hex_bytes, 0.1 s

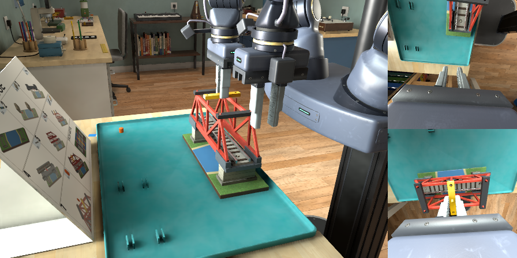R 72 247 751, 0 100 0, -29 0 96, 15. L 124 219 514, 0 100 0, 96 1 29, 22. Base. Camera 444, 0 42 91, 100 -1 0

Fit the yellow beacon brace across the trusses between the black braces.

7FB8038127FF7FF80FFFF800800800800800800CBF800800800
